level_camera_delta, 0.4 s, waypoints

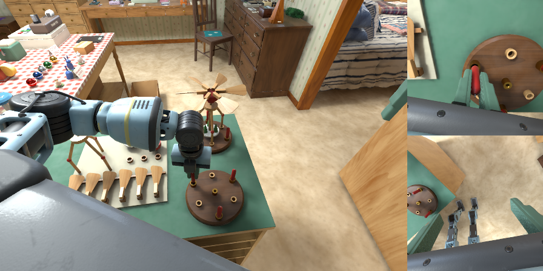R 384 209 240, 0 100 0, 93 0 -38, 110. L -35 531 341, -1 100 0, 99 1 -11, 13. Base. Camera 616, 0 71 70, 100 0 0

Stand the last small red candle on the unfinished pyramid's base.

R500500500 L500506499500500500487 B500500500
